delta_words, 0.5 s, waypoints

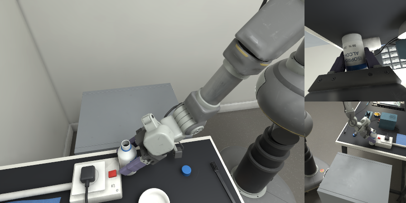R -79 492 298, -79 58 -20, 24 0 -97, 55. Camera 542, 0 67 75, 100 -1 0

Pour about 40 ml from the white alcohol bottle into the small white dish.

R right 6 up 27 away 1 close 10
